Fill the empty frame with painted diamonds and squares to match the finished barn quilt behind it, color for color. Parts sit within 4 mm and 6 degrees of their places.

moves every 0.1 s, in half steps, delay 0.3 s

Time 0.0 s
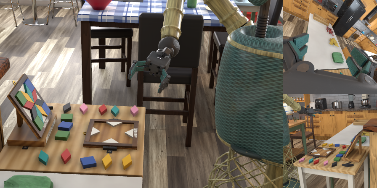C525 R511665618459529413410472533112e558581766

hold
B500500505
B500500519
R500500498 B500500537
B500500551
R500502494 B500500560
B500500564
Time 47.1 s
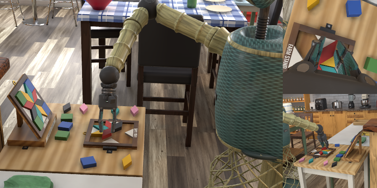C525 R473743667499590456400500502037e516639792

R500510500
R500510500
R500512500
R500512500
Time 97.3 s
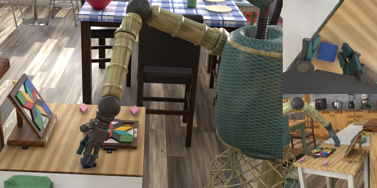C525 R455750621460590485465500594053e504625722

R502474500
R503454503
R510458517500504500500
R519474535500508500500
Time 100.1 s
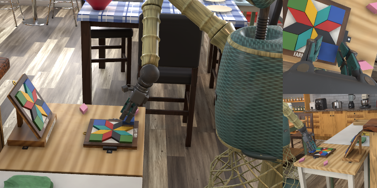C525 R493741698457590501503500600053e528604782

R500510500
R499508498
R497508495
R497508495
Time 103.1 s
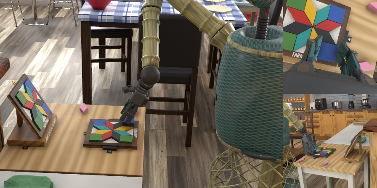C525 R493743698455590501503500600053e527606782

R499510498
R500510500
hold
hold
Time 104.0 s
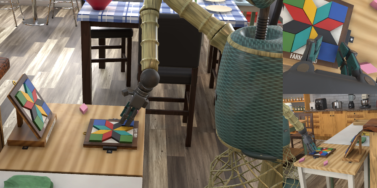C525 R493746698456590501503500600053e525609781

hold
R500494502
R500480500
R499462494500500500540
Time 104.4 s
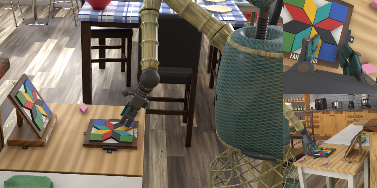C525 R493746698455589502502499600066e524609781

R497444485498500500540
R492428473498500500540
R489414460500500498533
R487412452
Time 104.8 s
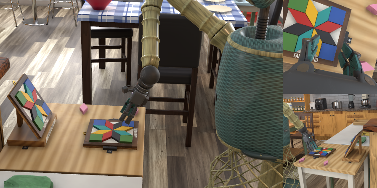C525 R492739696455589501503500600079e529603781

R485418449500500498500
R486436454499500496500
R488460464
R489480475
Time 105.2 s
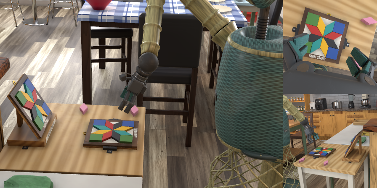C525 R489720687456590501503500600112e536590775

hold
hold
hold
hold
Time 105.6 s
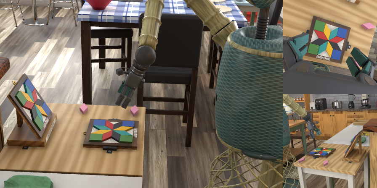C525 R487714681458591501503500600112e537587772

hold
hold
hold
hold
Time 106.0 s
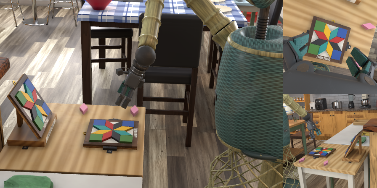C525 R487715681458591501503500600112e537588772

hold
hold
hold
hold
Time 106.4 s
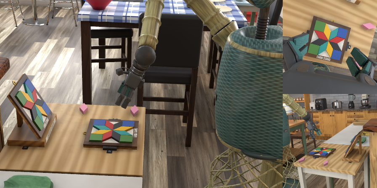C525 R487715681458591501503500600112e537588772

hold
hold
hold
hold
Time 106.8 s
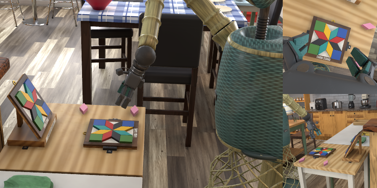C525 R487715681458591501503500600112e537588772

done
